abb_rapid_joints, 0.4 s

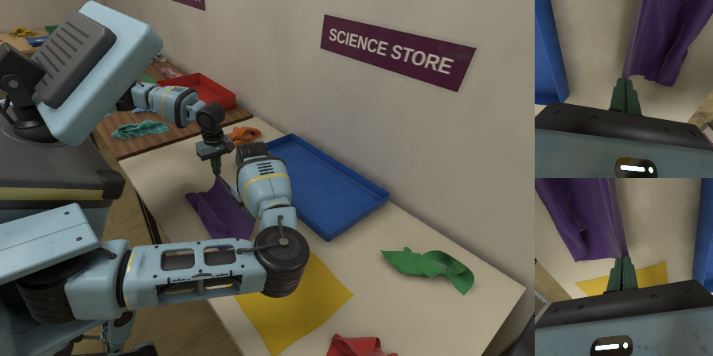R joints 112 35 -83 101 83 -93 -17, 518 -150 84, 1 0 -100, 99 -13 1, 2. L joints 124 24 -99 87 93 -83 -36, 556 101 83, 0 0 -100, -99 15 -1, 2. Torso joints 361. Base. Camera 125 -643 714, 53 58 -62, 75 -66 2
T_ROB_R: MoveAbsJ [112.3,34.7,-82.8,100.7,83.5,-93.3,-16.9], vmax, fine, tool0;
T_ROB_R: g_MoveTo 1.8;
T_ROB_L: MoveAbsJ [123.9,23.8,-98.7,87.0,93.5,-82.6,-35.7], vmax, fine, tool0;
T_ROB_L: g_MoveTo 1.8;
Set_torso [361.2];
Set_base [0.0,0.0,0.0];

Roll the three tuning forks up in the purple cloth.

T_ROB_R: MoveAbsJ [114.2,36.7,-82.3,108.9,86.4,-95.3,-10.5], vmax, fine, tool0;
T_ROB_R: g_MoveTo 2.9;
T_ROB_L: MoveAbsJ [126.2,27.7,-97.7,96.8,94.5,-84.7,-29.9], vmax, fine, tool0;
T_ROB_L: g_MoveTo 2.8;
